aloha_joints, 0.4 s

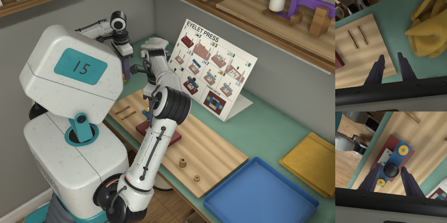R joints 143 -3 -122 82 -30 77 126, 397 46 132, 0 0 -100, 91 42 0, 56. L joints 112 58 -87 92 103 -111 -156, 454 343 125, 1 0 -100, 21 98 0, 37. Torso joints 228. Base. Camera -177 -689 1031, 47 55 -69, 76 -65 -1
[1.962, 1.013, -1.526, 1.601, 1.798, -1.930, -2.723, 0.29, 2.495, -0.051, -2.121, 1.425, -0.525, 1.338, 2.197, 0.44, 0.228, 0.000, 0.000, 0.000]

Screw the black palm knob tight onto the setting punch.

[1.962, 1.013, -1.526, 1.602, 1.798, -1.930, -2.722, 0.29, 2.504, -0.046, -2.119, 1.415, -0.518, 1.355, 2.200, 0.47, 0.228, 0.000, 0.000, 0.000]
